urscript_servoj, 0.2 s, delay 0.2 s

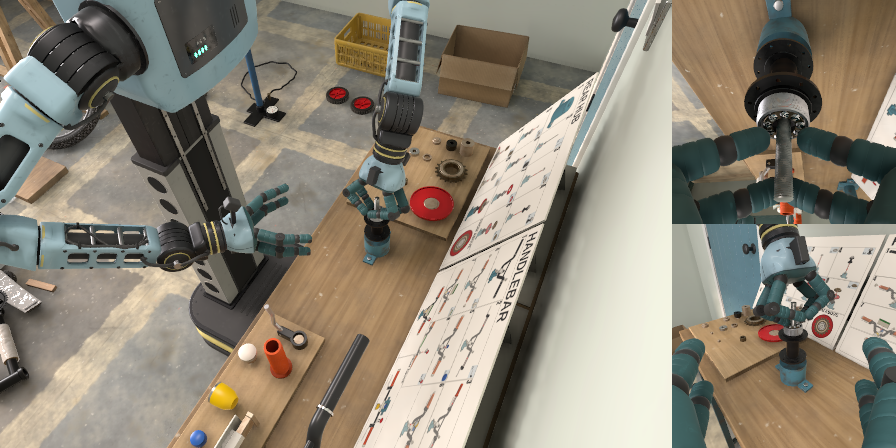R joints -38 65 -24 124 26 22 91, 320 -133 173, 63 76 -17, 77 -64 -1, 112, tips 19 -66 131, 19 66 131, -19 66 131, -19 -66 131. L joints 80 21 -109 88 -83 45 52, 437 -38 131, -6 -43 -90, 99 -14 0, 15, tips 19 15 109, 19 -16 109, -19 -8 105, -19 8 105. Torso joints 821. Base. Camera 706 -572 905, -33 51 -80, 88 48 -7
servoj([-0.6688, 1.1313, -0.4269, 2.1631, 0.4615, 0.3792, 1.5898]) # right
rq_move(0) # right
set_thumb([0.019, -0.066, 0.131]) # right
set_index([0.019, 0.066, 0.131]) # right
set_middle([-0.019, 0.066, 0.131]) # right
set_ring([-0.019, -0.066, 0.131]) # right
servoj([1.3934, 0.3727, -1.9093, 1.5387, -1.4470, 0.7798, 0.9155]) # left
rq_move(220) # left
set_thumb([0.019, 0.015, 0.109]) # left
set_index([0.019, -0.016, 0.109]) # left
set_middle([-0.019, -0.008, 0.105]) # left
set_ring([-0.019, 0.008, 0.105]) # left
set_torso([0.821])
set_base([0.000, 0.000, 0.0000])

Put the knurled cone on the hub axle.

servoj([1.3948, 0.3743, -1.9100, 1.5428, -1.4483, 0.7792, 0.9182]) # left
rq_move(174) # left
set_thumb([0.019, 0.027, 0.111]) # left
set_index([0.019, -0.025, 0.110]) # left
set_middle([-0.019, -0.025, 0.110]) # left
set_ring([-0.019, 0.025, 0.109]) # left
set_base([0.000, 0.000, -0.0002])
